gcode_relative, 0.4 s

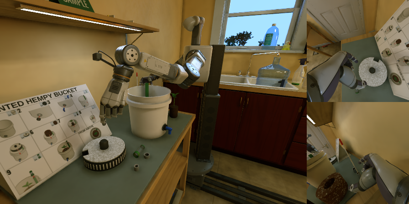R 427 101 166, -18 87 -46, 95 28 16, 55, tips 15 -1 125, 15 94 125, 6 44 74, -10 40 66, -21 39 59. L 452 791 224, 24 -33 -91, -9 -95 31, 46, tips 16 -5 125, 15 -89 126, 6 -44 74, -10 -40 66, -22 -39 60. Base. Camera 233 1277 456, 11 -93 -34, -99 -11 1

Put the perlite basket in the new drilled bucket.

T2 G91 G1 X15.4 Y-0.9 Z-36.5 A-3.5 B4.0 C15.2 S45.6
